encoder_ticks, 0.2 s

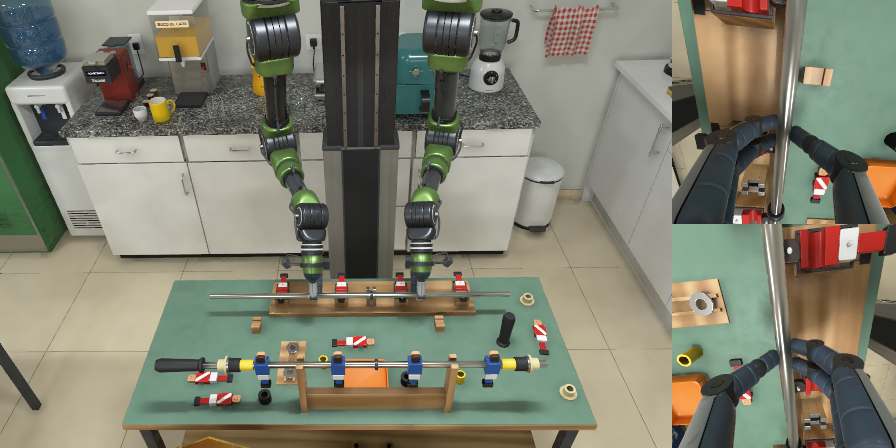R joints -21 -21 111 -17 -52 -154, 382 -135 943, 0 0 -100, -100 0 0, 9, tips 0 -12 144, 12 13 146, -12 14 146. L joints -16 -22 111 -14 -51 -159, 380 155 943, 1 1 -100, 100 0 1, 9, tips 0 13 144, 12 -13 147, -12 -13 147. Torso joints 828. Base. Camera 1413 -15 2022, -78 -4 -62, -2 100 -3
1815,1811,3305,1860,1451,296,9,0,-12,144,12,13,146,-12,14,146,1861,1798,3314,1890,1467,241,9,0,13,144,12,-13,147,-12,-13,147,828,0,0,2048

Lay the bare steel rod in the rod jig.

1778,1755,3339,1830,1460,348,0,0,17,126,12,-13,133,-12,-12,134,1831,1741,3347,1864,1481,286,0,0,-17,125,12,15,133,-12,12,134,828,0,0,2048
